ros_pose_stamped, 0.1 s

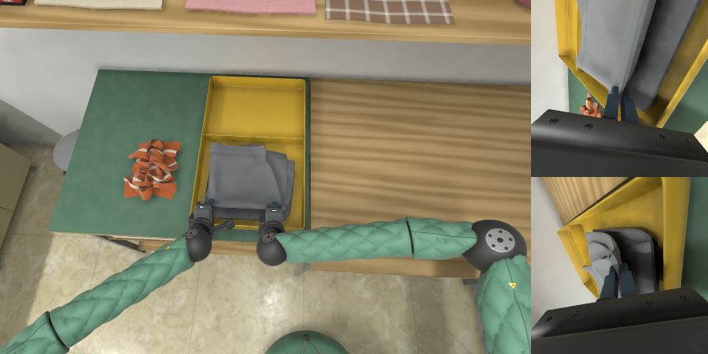R 601 407 73, 72 22 -66, -63 -20 -75, 7. L 538 608 73, 72 22 -66, -63 -19 -75, 7. Base. Camera 333 332 1046, 34 13 -93, 35 -94 -1
right_pose: {position: {x: 0.6008, y: 0.4072, z: 0.0730}, orientation: {x: -0.733, y: 0.541, z: -0.247, w: 0.330}}
right_gripper: {position: 0.0067}
left_pose: {position: {x: 0.5383, y: 0.6081, z: 0.0728}, orientation: {x: -0.733, y: 0.540, z: -0.245, w: 0.334}}
left_gripper: {position: 0.0066}
base: {forward: 0.0000, left: 0.0000, turn_left: 0.000}

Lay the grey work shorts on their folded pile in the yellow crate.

right_pose: {position: {x: 0.5951, y: 0.4056, z: 0.0672}, orientation: {x: -0.733, y: 0.536, z: -0.249, w: 0.336}}
right_gripper: {position: 0.0052}
left_pose: {position: {x: 0.5335, y: 0.6069, z: 0.0678}, orientation: {x: -0.730, y: 0.538, z: -0.249, w: 0.340}}
left_gripper: {position: 0.0043}
base: {forward: -0.0002, left: 0.0000, turn_left: 0.000}
